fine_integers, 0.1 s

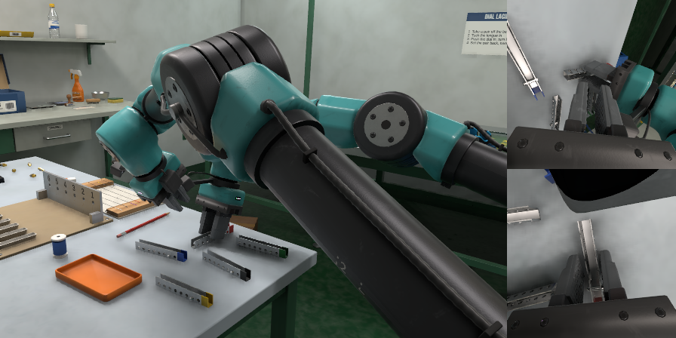R 809 4 22, -7 34 -94, 97 23 1, 24. L 820 84 107, 14 -59 -79, 18 -77 61, 14. Camera 54 479 420, 76 -59 -27, -61 -79 3
80878,425,2198,-17639,-22419,-3196,2382,81962,8355,10712,24754,2886,956,1391

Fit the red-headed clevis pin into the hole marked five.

81184,-747,3199,-17630,-22386,-3080,2882,82313,6549,10011,24747,2890,970,1391
